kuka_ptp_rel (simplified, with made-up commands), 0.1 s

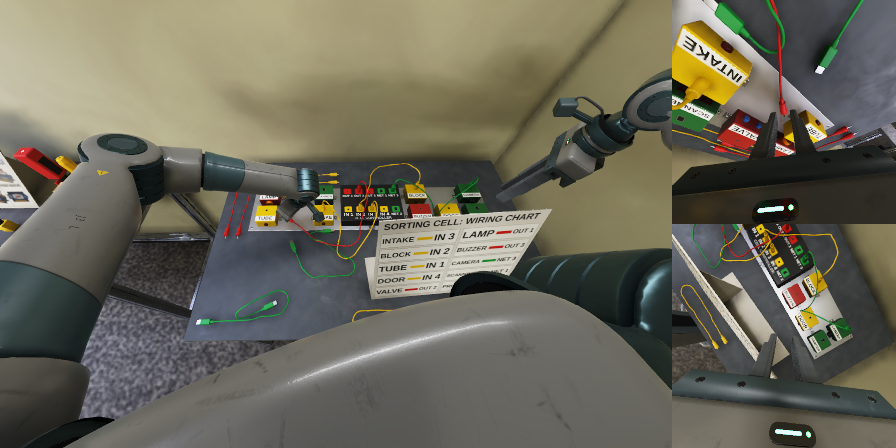R joints 110 113 -99 132 -86 88 -14, 318 -537 1095, 20 14 -97, 55 -84 -1, 28. L joints 81 1 -118 90 -120 79 -44, 602 -11 849, 35 25 -90, -59 81 0, 24. Torso joints 813. Base. Head -19 58. Camera 119 -26 1523, 49 -17 -85, -33 -95 0

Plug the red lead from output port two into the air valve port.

L: PTP_REL {A1 -0.59, A2 -0.96, A3 -1.26, A4 -0.31, A5 -1.83, A6 0.89, A7 1.42}
